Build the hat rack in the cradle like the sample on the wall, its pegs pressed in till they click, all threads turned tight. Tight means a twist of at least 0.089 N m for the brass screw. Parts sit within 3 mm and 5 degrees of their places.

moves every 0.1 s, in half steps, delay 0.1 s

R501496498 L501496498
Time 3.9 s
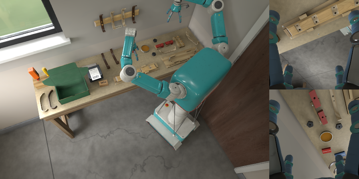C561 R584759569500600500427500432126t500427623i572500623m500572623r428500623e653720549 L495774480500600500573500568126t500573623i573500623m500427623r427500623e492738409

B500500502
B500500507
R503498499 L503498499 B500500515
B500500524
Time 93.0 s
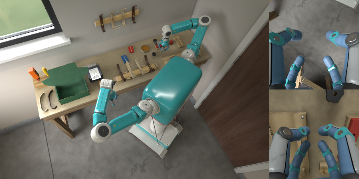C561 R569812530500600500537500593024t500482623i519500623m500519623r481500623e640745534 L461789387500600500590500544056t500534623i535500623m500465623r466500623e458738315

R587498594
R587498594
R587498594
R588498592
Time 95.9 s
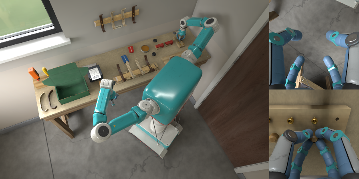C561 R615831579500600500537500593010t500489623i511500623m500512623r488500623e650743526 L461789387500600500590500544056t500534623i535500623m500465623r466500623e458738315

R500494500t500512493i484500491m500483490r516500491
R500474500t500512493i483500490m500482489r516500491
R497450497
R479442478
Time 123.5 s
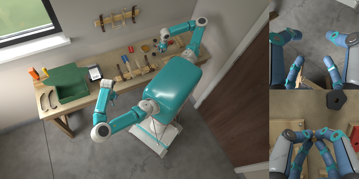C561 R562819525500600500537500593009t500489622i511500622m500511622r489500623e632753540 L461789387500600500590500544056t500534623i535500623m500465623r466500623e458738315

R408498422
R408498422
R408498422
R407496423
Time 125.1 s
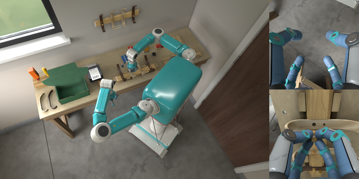C561 R497819473500600500537500593009t500489622i511500623m500511622r489500623e549768523 L461789387500600500590500544056t500534623i535500623m500465623r466500623e458738315

hold
hold
R502498501
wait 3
R503516499t500509494i483500489m499484490r518500489
R503534499t500510493i482500488m499483489r519500488
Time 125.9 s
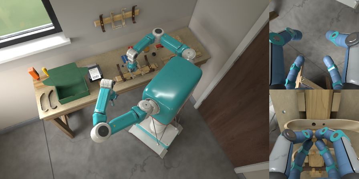C561 R497819473500600500537500593009t500489622i511500623m500511622r489500623e549768524 L461789387500600500590500544056t500534623i535500623m500465623r466500623e458738315

R501534498t500510494
R499522497
R502516496
R503516497
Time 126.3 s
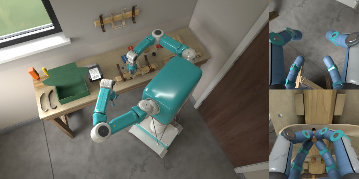C561 R497825473500600500537500593009t500489621i510500622m500511622r489500622e549771523 L461789387500600500590500544056t500534623i535500623m500465623r466500623e458738315

R503514499
R500514500
Rt500512494i480500487m499481488r521500486
Rt500514492i477500485m499478486r524500484
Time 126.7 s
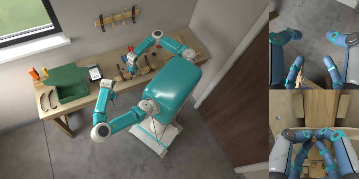C561 R498829473500600500537500593009t500489621i510500622m500511622r489500622e550773523 L461789387500600500590500544056t500534623i535500623m500465623r466500623e458738315

Rt500515490i475500482m499476483r526500481
hold
Rt500511493i481500488m500481488r520500487
Rt500504499i493500497m500493497r507500497
R503498499t500499500i501500500m500501500r499500500
Rt500498500i502500500m500502500r498500500
R503498499
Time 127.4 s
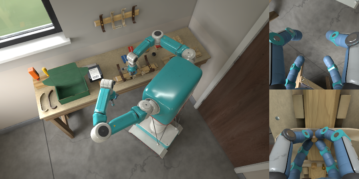C561 R498829473500600500537500593011t500488622i512500622m500512622r488500623e550773523 L461789387500600500590500544056t500534623i535500623m500465623r466500623e458738315

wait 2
R500496500
R500494500
R501482498
R503470499
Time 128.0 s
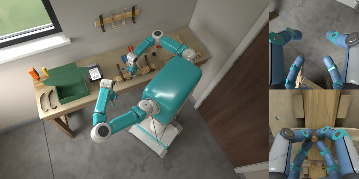C561 R498828473500600500537500593013t500487622i513500622m500513622r487500622e550773523 L461789387500600500590500544056t500534623i535500623m500465623r466500623e458738315

R502476501i501500500r499500500
Rt500498501m500502501r498500501
Ri502500501
R501498498t500498501i502500501m500503501r498500501
Rt500498501i502500501
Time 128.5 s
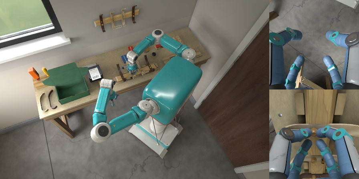C561 R498825473500600500537500593016t500485623i515500623m500515623r485500623e550771524 L461789387500600500590500544056t500534623i535500623m500465623r466500623e458738315

hold
Rt500504500i496500500m500496500r505500500
Rt500505500
Rt500505500i495500500m500495500r506500500
Rt500505500i495500500m500495500r506500500
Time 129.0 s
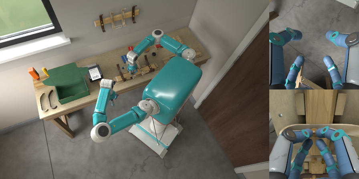C561 R498825473500600500537500593012t500488623i512500623m500513623r488500623e549771524 L461789387500600500590500544056t500534623i535500623m500465623r466500623e458738315

Rt500505500i495500500m500495500r506500500
Rt500505500i495500500m500495500r506500500
Rt500505500i494500500m500495500r505500499
Rt500505499i494500499m500494499
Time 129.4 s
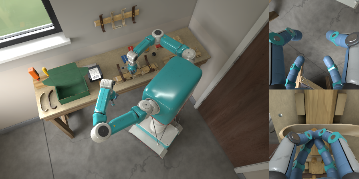C561 R498825473500600500537500593003t500492624i508500624m500509624r493500625e549771523 L461789387500600500590500544056t500534623i535500623m500465623r466500623e458738315

Rt500505497i493500496m500493496r509500495
Rt500507496i492500495m500492495r510500495
R501500498m500492496
R501506498i492500496
R502512501t500506497
R502514501
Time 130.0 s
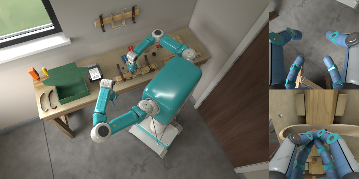C561 R498826473500600500537500593001t500493624i507500624m500507624r493500625e549772523 L461789387500600500590500544056t500534623i535500623m500465623r466500623e458738315

R502518501t500509496i489500494m500489494r515500495
R500522500
R500518500
hold
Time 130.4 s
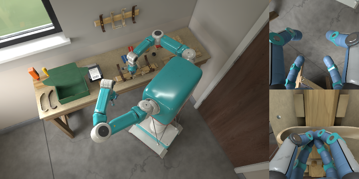C561 R498827473499600500537500593000t500494624i507500624m500507624r494500626e550773523 L461789387500600500590500544056t500534623i535500623m500465623r466500623e458738315

hold
R500492500t500508495
R502464501t500504497i494500496m500494496r508500495
R509432509t500496498i503500498m500503498r497500496
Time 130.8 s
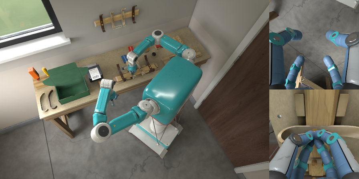C561 R498826473500600500537500593000t500493624i507500624m500507624r494500627e549772523 L461789387500600500590500544056t500534623i535500623m500465623r466500623e458738315

R525418518t500491499i509500500m500509500r490500497
R549438537t500491500i509500500m500509500r490500498
R571464558t500494500
R586484573
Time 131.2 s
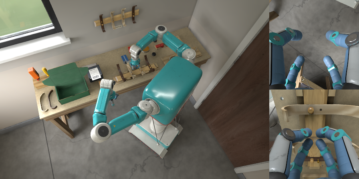C561 R505813479499600500537500593017t500485623i514500623m500514623r486500623e555765528 L461789387500600500590500544056t500534623i535500623m500465623r466500623e458738315

R594494579r498500500
R598498579
R597498581
R596498580
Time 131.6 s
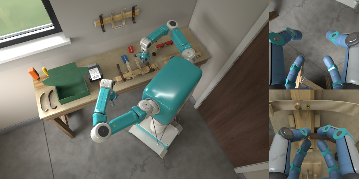C561 R525811496499600500537500593020t500484623i517500623m500517623r484500623e578763541 L461789387500600500590500544056t500534623i535500623m500465623r466500623e458738315

R596498580
R596498580
R596498580
R596498578
